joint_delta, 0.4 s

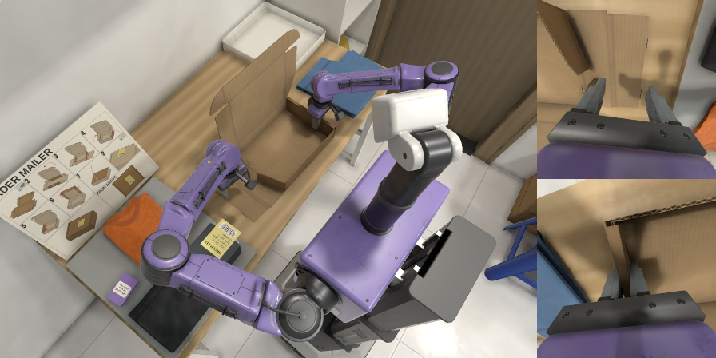R joints 80 82 85 115 -71 -91 61, 422 -372 796, 0 0 -100, 0 100 0, 17. L joints 105 24 66 100 -55 -79 84, 465 36 846, -1 -7 -100, 16 98 -7, 70. Torso joints 685. Base. Camera 50 340 1867, 30 -34 -89, -77 -64 -1

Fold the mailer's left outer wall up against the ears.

R491497494494489517493483 L465487465487442559574500 T499 B500500500
